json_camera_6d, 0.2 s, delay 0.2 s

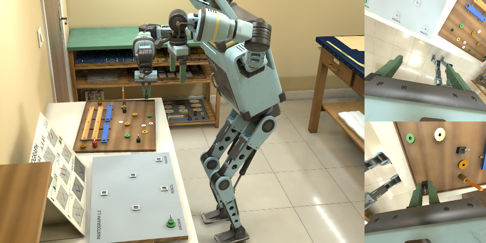R -181 -138 2338, -1 88 48, -100 2 -7, 15. L -18 -184 1774, -2 88 47, -32 -45 83, 110. Base. Camera 1067, 1 -88 -47
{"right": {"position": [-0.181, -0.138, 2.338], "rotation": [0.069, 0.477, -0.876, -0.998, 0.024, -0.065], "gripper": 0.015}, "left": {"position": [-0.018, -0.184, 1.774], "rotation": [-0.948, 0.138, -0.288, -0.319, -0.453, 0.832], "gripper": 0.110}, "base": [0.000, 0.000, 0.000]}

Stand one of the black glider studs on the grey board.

{"right": {"position": [-0.181, -0.138, 2.338], "rotation": [0.069, 0.476, -0.877, -0.998, 0.023, -0.066], "gripper": 0.008}, "left": {"position": [-0.018, -0.184, 1.774], "rotation": [-0.948, 0.138, -0.288, -0.319, -0.453, 0.832], "gripper": 0.110}, "base": [0.004, 0.010, 0.007]}
